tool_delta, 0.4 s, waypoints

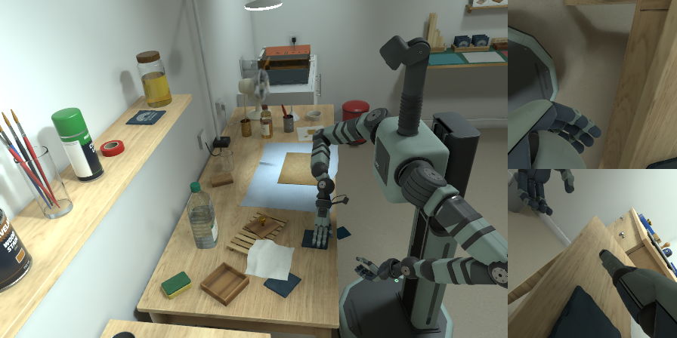R 169 1059 1091, -8 99 -14, -28 -16 -95, 23, tips 47 87 63, 22 118 85, 4 129 86, -15 122 82. L 270 1057 932, -73 0 69, -1 -100 -1, 41, tips 13 -12 104, 18 -65 105, 4 -65 105, -10 -67 102. Base. Camera 1858, -6 54 84, 99 10 0

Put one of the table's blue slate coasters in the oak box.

R449510472512492502499t500500500i500502497m500500500r501500500 L500500500500500500499t500501500i500500500m500500500r500500500 B500500500
